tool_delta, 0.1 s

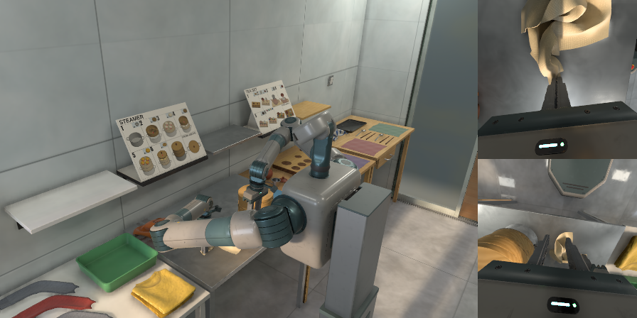R 77 947 1470, -7 100 6, -64 0 -77, 42. L -147 1112 1447, 0 100 1, 77 0 -64, 2. Base. Camera 1126, 1 40 92, 100 -1 0

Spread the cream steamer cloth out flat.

R500500500 L500500497500500500502 B500500500
